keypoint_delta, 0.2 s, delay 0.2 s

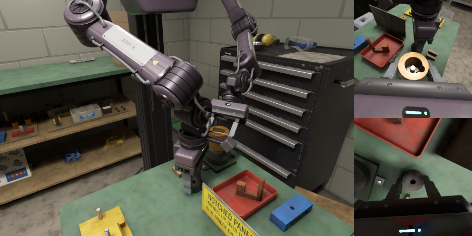R 25 402 430, -1 100 1, -43 0 -90, 50. L 101 331 519, -43 56 -70, -85 -1 52, 57. Base. Camera 1197, -2 44 90, 100 4 0

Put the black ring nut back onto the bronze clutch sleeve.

R500499500496501491504501509 L500525500509500495492500505 B500500500
